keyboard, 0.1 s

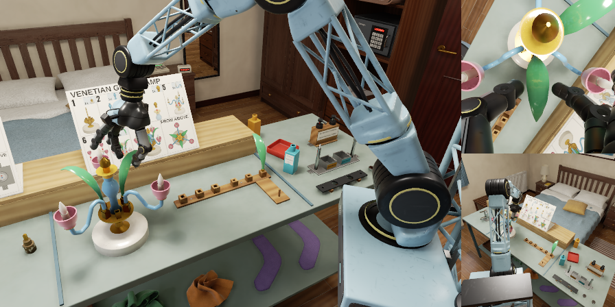R -298 537 825, -18 98 -13, -85 -9 52, 40, tips 0 -33 176, 30 107 170, 0 31 178, -30 107 170. Base. Camera 1651, 1 54 84, 100 -1 0

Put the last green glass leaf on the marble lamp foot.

> r2 index 0 3 -3 ring 0 7 -5
